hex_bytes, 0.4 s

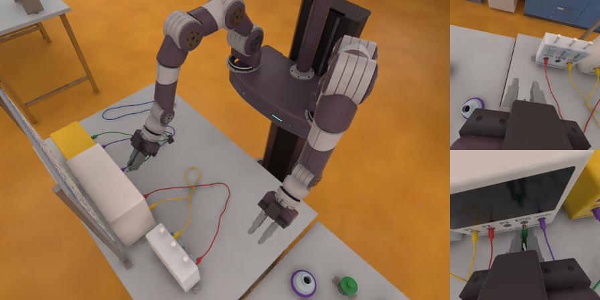R -309 851 556, -51 72 -47, -67 0 74, 13. L 108 781 281, -54 68 -50, -68 0 73, 28. Base. Camera 966, 2 80 59, 100 -2 0

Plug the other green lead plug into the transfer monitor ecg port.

7E77FE838800800800FEE800800800800800800B48800800800
